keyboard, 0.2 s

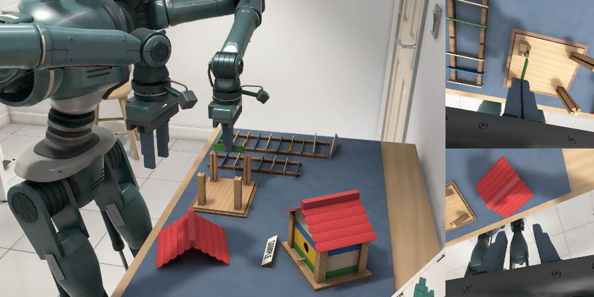R -129 433 855, 0 100 0, -39 0 -92, 40. L 9 549 1135, 1 100 0, -25 0 -97, 1. Base. Camera 1513, 0 44 90, 100 1 0

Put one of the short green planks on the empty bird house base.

L> d1 f1 w1 x1
